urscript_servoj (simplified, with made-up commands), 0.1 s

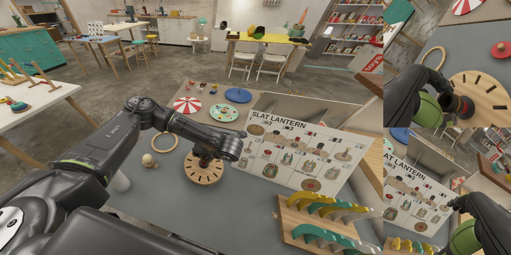R joints -6 101 45 130 92 -93 59, 351 -342 1196, 1 0 -100, 97 -25 1, 96, tips 15 -12 123, 21 106 124, 4 106 125, -13 107 122, -28 104 102. L joints 83 12 -102 107 61 -113 150, 412 59 908, 0 1 -100, -56 -83 -1, 30, tips 15 -21 124, 23 -67 125, 6 -66 125, -10 -40 63, -21 -39 57. Torso joints 445. Base. Head 17 46. Camera 99 22 1415, 67 21 -72, 30 -96 0
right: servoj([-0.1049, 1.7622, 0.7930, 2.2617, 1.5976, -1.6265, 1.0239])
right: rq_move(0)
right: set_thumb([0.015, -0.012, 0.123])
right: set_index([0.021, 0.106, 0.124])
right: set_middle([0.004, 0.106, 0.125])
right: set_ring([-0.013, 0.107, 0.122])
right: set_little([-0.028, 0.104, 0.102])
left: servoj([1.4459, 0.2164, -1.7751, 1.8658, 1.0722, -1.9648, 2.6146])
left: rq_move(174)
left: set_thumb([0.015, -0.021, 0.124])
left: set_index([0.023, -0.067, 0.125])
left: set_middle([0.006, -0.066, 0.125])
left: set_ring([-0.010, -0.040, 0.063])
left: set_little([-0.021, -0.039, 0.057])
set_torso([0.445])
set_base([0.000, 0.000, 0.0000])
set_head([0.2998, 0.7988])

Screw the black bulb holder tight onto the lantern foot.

right: servoj([-0.1053, 1.7614, 0.7926, 2.2622, 1.5967, -1.6263, 1.0238])
left: servoj([1.4557, 0.2431, -1.7921, 1.9197, 1.0070, -1.9198, 2.5075])
left: rq_move(214)
left: set_thumb([0.017, -0.047, 0.117])
left: set_index([0.022, -0.053, 0.121])
left: set_middle([0.005, -0.050, 0.119])
left: set_ring([-0.010, -0.040, 0.060])
left: set_little([-0.020, -0.039, 0.055])
set_base([0.000, 0.000, -0.0002])
set_head([0.2976, 0.7994])
